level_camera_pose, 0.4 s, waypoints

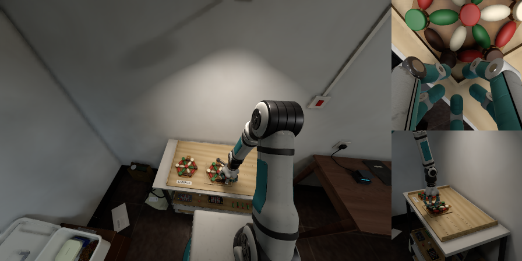R 220 864 400, 0 100 0, 99 1 -11, 34, tips 0 -26 146, 24 -8 146, 15 20 146, -14 20 146, -23 -7 146. Base. Camera 953, 0 71 70, 100 0 0
R555716350500600500599501489034t500500500i500500500m500500500r500500500l500500500 B500500500

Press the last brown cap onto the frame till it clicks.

R574706349500600500599500489060t500487500i512497500m507510500r492511501l487495501
